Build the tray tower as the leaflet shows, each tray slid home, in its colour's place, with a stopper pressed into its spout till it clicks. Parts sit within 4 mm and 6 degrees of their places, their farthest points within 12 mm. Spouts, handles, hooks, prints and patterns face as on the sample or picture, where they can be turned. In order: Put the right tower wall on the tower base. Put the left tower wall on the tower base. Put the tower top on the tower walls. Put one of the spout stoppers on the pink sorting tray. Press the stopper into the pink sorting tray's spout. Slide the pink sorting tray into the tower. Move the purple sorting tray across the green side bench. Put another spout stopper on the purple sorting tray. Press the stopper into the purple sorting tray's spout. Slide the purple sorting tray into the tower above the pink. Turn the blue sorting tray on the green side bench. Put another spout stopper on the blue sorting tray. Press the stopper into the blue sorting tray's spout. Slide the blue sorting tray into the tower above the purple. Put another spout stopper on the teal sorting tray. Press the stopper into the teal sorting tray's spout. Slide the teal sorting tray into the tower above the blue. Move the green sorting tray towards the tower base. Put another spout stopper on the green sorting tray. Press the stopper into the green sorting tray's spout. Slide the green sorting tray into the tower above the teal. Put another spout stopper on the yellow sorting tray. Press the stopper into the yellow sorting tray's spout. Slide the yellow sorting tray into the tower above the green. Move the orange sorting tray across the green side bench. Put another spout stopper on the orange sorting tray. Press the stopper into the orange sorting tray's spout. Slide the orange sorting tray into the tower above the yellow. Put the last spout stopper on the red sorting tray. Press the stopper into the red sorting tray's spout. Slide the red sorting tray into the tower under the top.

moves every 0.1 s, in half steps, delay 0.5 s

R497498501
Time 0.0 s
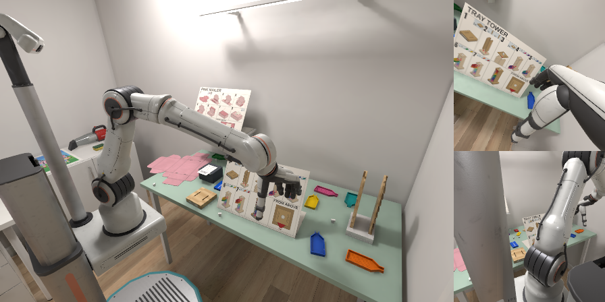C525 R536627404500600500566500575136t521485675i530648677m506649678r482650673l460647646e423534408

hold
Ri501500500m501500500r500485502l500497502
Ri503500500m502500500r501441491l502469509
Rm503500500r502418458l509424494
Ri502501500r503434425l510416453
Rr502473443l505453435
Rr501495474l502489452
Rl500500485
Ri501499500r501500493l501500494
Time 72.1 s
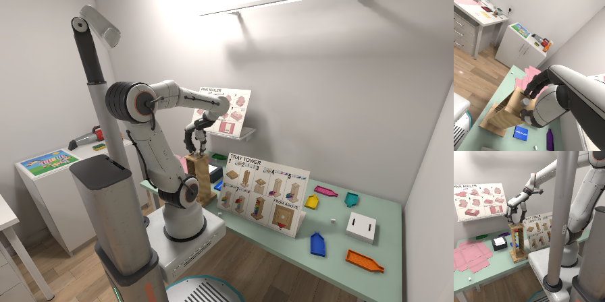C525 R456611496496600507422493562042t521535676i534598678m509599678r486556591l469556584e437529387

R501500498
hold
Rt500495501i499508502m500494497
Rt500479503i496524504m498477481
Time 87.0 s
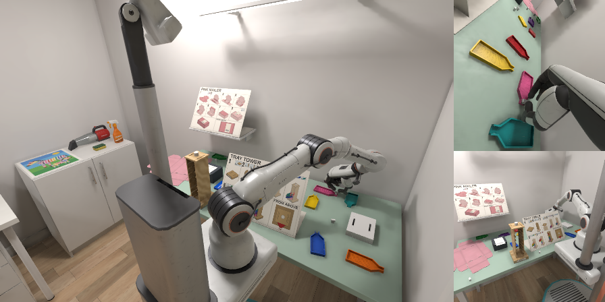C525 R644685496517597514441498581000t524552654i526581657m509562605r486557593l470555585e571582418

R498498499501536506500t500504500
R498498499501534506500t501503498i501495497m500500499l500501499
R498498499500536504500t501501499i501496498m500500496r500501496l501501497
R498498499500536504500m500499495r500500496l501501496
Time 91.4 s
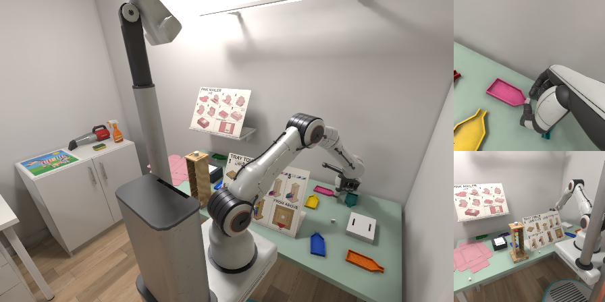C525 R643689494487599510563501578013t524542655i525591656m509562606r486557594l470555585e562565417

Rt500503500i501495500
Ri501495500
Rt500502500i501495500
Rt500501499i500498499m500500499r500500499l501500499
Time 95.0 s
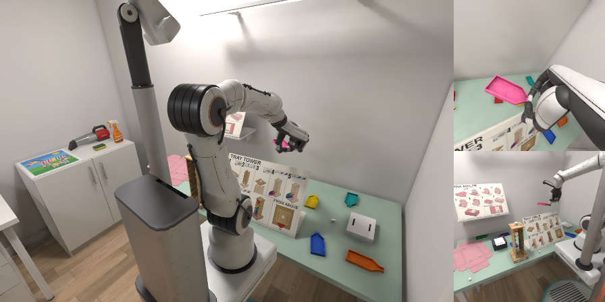C525 R559609470497597522599499515003t524549654i526583656m509564589r486560580l469559572e485530354

R394520477499522506500
R394524477499522506500
R399528477497520505500
R398530479497520505500
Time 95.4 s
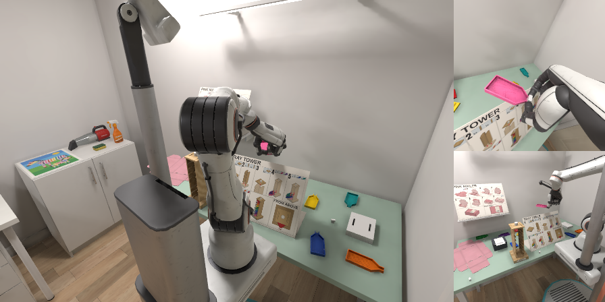C525 R537610464503597524600498496003t524549654i526583656m509564589r486560580l469559572e496533343

R398534479497520505500
R399536477498518503500
R401538478500518504500
R401540481499518506500
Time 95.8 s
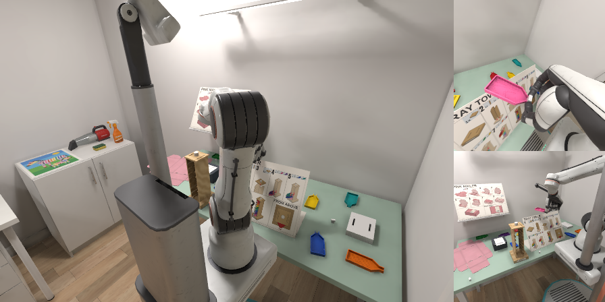C525 R514615458506597524598499479003t524549654i526583656m509564589r486560580l469559572e507531350

R404544480497518505500
R404546480497516505500
R403550482499516506500
R406550484500516504500
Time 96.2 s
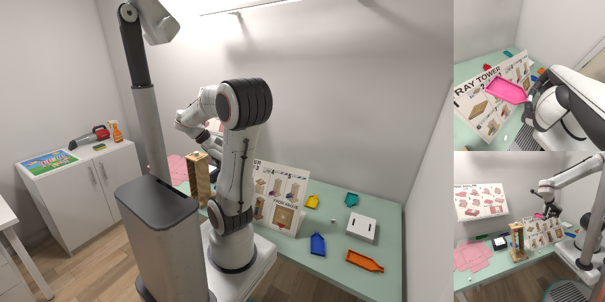C525 R492623454510597523593499464003t524549654i526583656m509564589r486560580l469559572e507526366

R409552483500516504500
R409556483499516506500
R410560486499514506500
R412562490500512504500
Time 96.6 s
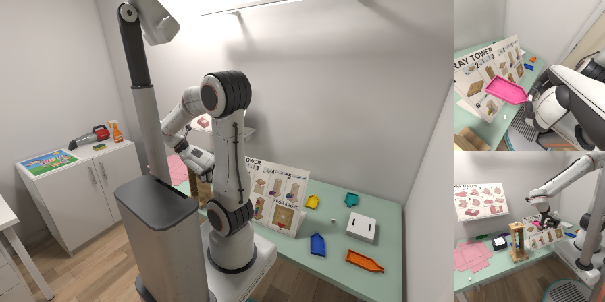C525 R471633450513597521587499451003t524549654i526583656m509564589r486560580l469559572e495525382

R415564492500508504500
R416566495
R422570501
R428574507
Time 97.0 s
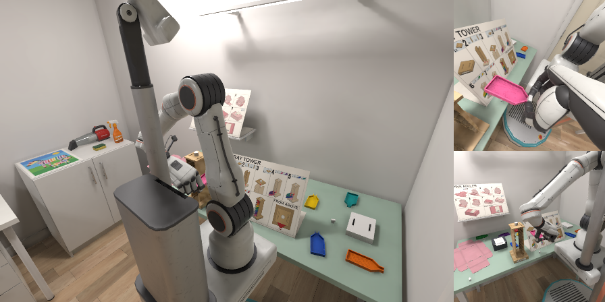C525 R453644447515597520581499442003t524549654i526583656m509564589r486560580l469559572e483527392

R437578517
R450578530
R476568546
R503552556
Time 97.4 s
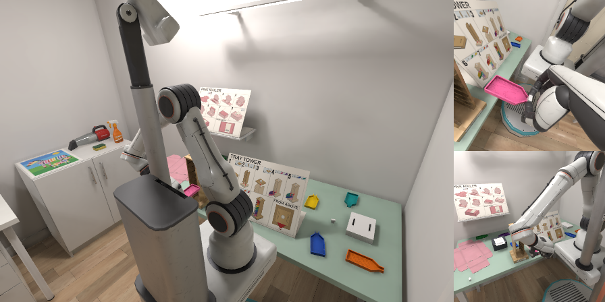C525 R433660446517597519578499437003t524549654i526583656m509564589r486560580l469559572e461537404

R518532551t502513495i503486492r500501499
R521516539
R516504524
Rt502510496i502489494
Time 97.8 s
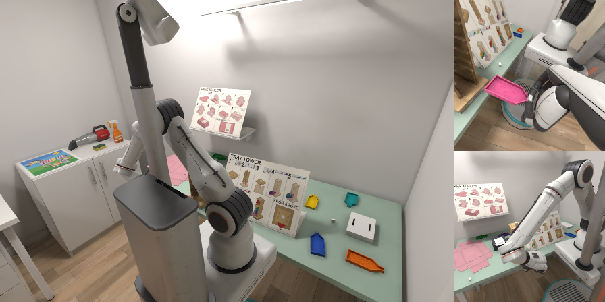C525 R422676452516597519578499437003t524549654i526583656m509564589r486560580l469559572e448548413

R503500499502500501500t501508497i501490495
Rt501504499i501494497l500501499
hold
hold
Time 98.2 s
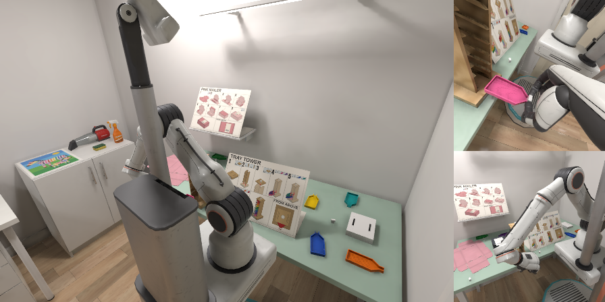C525 R425681461515597518578500438003t525549654i526583656m509564589r486561579l469559572e448551418

Rt501505498l501499500
hold
hold
hold
